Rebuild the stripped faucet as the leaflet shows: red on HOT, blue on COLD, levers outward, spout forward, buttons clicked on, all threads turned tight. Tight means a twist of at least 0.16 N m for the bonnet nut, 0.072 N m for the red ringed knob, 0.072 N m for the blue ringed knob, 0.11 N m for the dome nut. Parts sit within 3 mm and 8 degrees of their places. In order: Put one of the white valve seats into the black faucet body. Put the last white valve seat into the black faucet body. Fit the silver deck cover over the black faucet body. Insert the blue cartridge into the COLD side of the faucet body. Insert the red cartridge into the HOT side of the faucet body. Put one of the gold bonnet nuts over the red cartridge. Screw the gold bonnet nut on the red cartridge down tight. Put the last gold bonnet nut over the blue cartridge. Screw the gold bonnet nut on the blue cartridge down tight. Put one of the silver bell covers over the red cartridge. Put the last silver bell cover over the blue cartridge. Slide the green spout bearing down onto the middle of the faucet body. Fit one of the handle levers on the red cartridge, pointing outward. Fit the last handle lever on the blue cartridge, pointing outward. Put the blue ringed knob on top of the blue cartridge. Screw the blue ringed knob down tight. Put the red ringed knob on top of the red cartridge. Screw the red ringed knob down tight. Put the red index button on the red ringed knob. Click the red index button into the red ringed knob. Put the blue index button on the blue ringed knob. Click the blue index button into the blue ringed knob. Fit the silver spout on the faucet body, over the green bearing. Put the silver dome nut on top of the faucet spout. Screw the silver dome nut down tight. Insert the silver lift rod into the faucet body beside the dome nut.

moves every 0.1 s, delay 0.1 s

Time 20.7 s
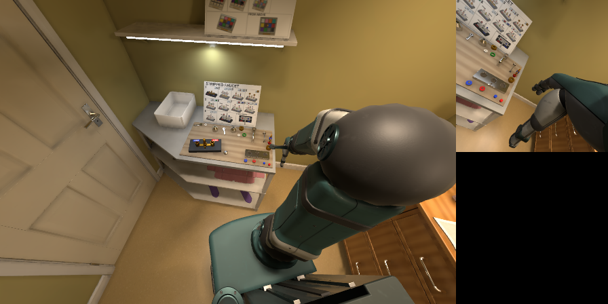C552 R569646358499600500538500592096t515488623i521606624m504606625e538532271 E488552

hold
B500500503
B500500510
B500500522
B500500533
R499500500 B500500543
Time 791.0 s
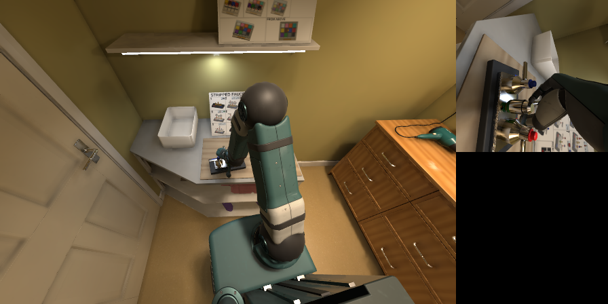C552 R500679380530585542419500559018t515524624i515570625m507543574e519549316 E488552

R500500500499502501500t500504500i500496500
R500500500498502502500
R500499500497503502500i500495500
R500499501497503502500t500503500i500495500
R500499501497504503500t500499501i500499500
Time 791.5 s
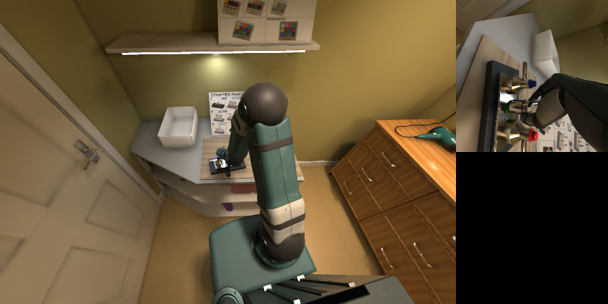C552 R500679380530587539420500561014t515527624i515567626m507543574e519549316 E488552

R501499501494508505500t501503500i501495499
R502499503487520513500t501508498i501492497m500500497
R503499505482533522500t501511497i501488496
R505498505483541527500m500500497
R506499503486543529500t501506499i501493499m500500497
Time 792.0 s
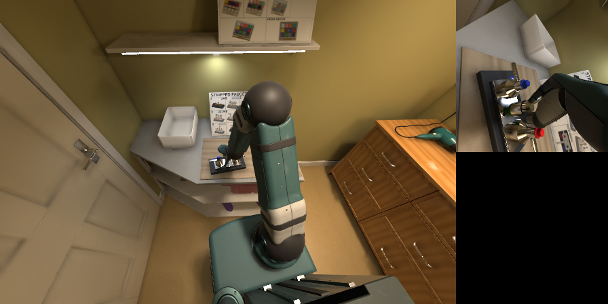C552 R500679380520597515441499581011t515528624i515565625m507543572e521548315 E488552

R506500501491544530500t501507498i501492498m500500497
R507501500496544532500t502509498i502491498m500500497
R507502498502542535500t502510497i502489497m500500497
R507502497506537534500t502511497m500500497
R505502498505523522500m500500497
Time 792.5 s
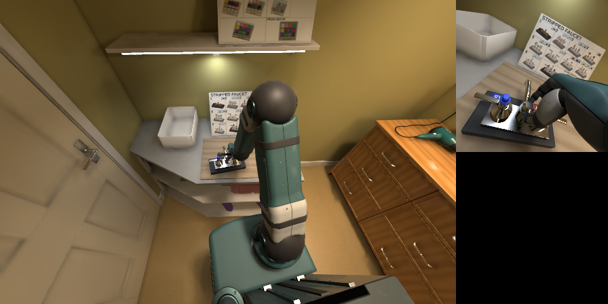C552 R501679380462592511523498597011t514528624i516564625m507544567e524550319 E488552

R502500499t502509498i501491497m500500497
Rt502505499i500495499m500501498
R501500500500500500500t502503499i500497499
Rm500501501
R500500500t501503499i500497499m500500501
Rt500502500i500499500
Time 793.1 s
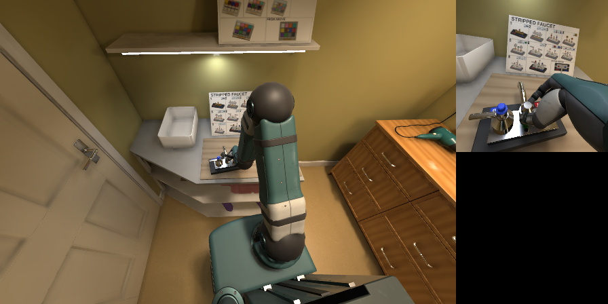C552 R501679380452586519536500593014t515526624i515565625m507544564e524551320 E488552

Rt500499500i500501500m500500499
Rt500497500i500503500
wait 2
R500500500499497497500t500501500
R497499502496484483500t500501500
R495498504494468470500i500501500m500499502
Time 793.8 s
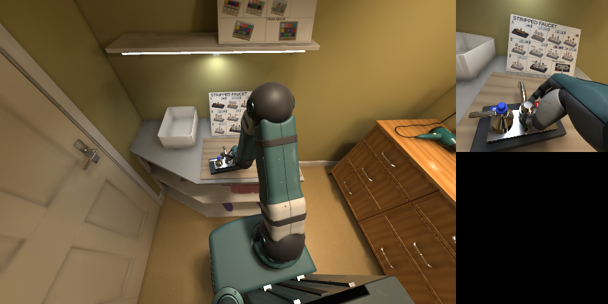C552 R501680380459590513527499596017t515525624i515568625m507545563e524550319 E488552

R493497503497458464500m500499506
R493497501502454465500t500499500i500502500
R494499499508452466500m500500506
R494500496514453468500m499500505
R495501494520455470500m499500504
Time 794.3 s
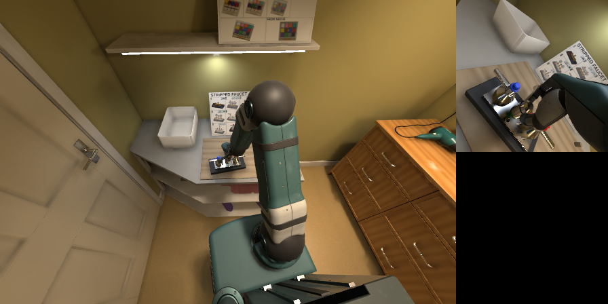C552 R501679380512599507455499589018t515524624i515570625m507543570e522548315 E488552

R496502493523460473500
R498502496517475483500m500500502
R499501499507490493500
hold
hold
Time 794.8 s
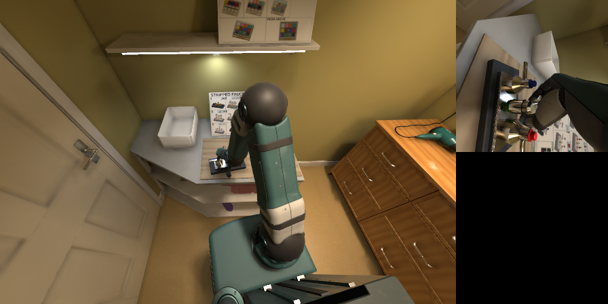C552 R500679380531585542419500558018t515524624i516570625m506543574e519549316 E488552

R500500499499502501500t500503500i500496500
R500500500498502502500
R500500500498503502500t500503500
R500499500497503502500t500503500i500496500
R500499501496504503500i500501500
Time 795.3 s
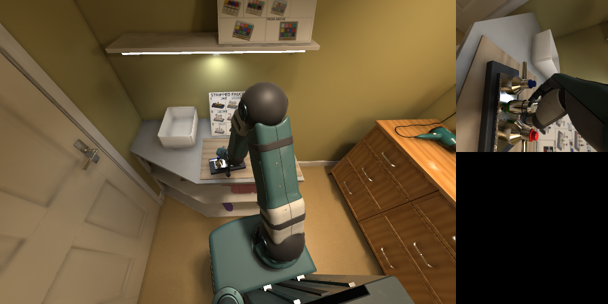C552 R500679380530587539421500561014t515527624i516567625m506543574e519549316 E488552

R501499502494508505500t500498501i499500500
R502499504488520514500t500503500i500495499m500500499
R503498505482533522500t501509498i501489498m500500497
R504498505482541527500t501513496i502486496
R506499503486543529500m500500497
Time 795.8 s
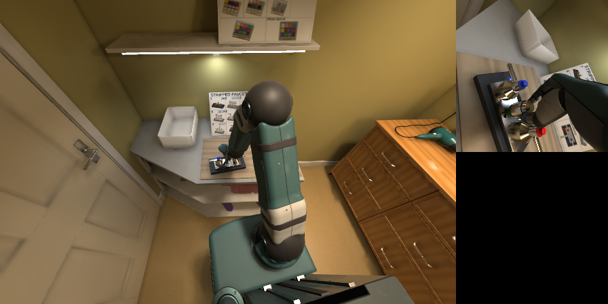C552 R500679380516598511448499585011t515528624i515565625m506543572e521548315 E488552

R506500501491544530500t502513497m500500497
R507500499496543532500m500500497
R507501498502542534500m500500497
R507502497506537534500i501487497m500500497
R505501497505523522500
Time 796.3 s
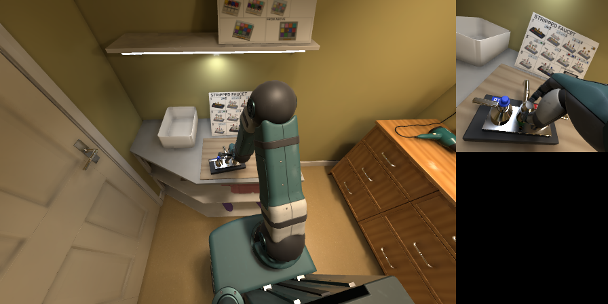C552 R501679380462592510523499597011t515529624i516564625m506543568e524549317 E488552

R502500499502509509500i502488497m500500497
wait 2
Rt501510497i501491497m500501499
R500500500t500503499i500497499m500501500
Rt500499500i500501500m500500501
Rt500497500i500503500
Rt500496500i500504500
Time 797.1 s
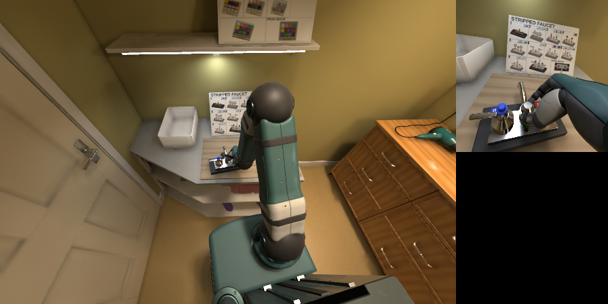C552 R501679380452585519536500593013t515526624i516565625m506544565e524551320 E488552

hold
Rt500499500i500503500m500500503
Rm500500505
R500500500499497497500
R497499502497483483500m500500502
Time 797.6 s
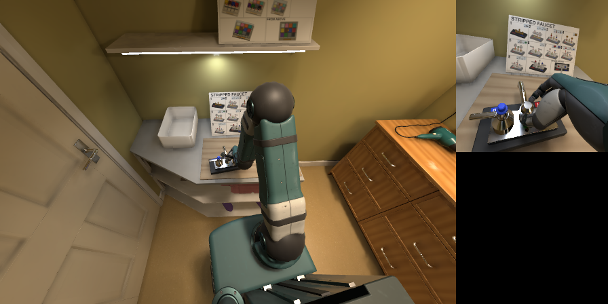C552 R501680380452586519536500593018t515524624i515570625m506543569e524551320 E488552

R494498504494468469500m500500501
R493497503497458464500m500500502
R494497501502454464500
R494499499508453466500m500500502
R494500497513453469500m500500502
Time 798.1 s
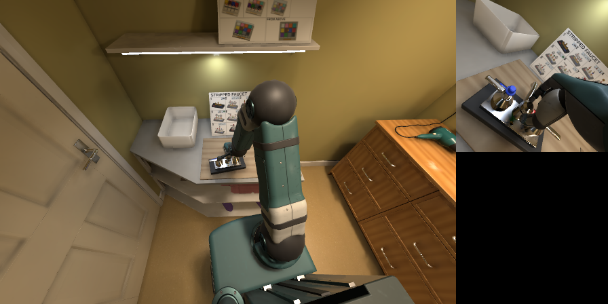C552 R501679380506600504463499593018t515524624i516570625m506543571e522548315 E488552

R495502494520455470500m500500502
R496502493524459473500m500500502
R497502495517475483500
hold
R500500500501499499500
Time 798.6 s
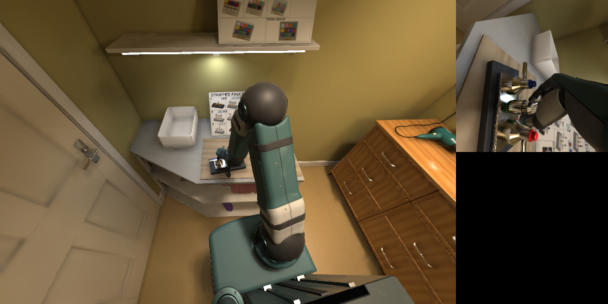C552 R500679380530586542419500559018t515524624i516570625m506543574e519549316 E488552

hold
hold
R500500500499501501500t500505500i499496500
R500500501498502501500
R500500501497502501500t500505500i500495500
R500500501497503502500t500499500i500495500
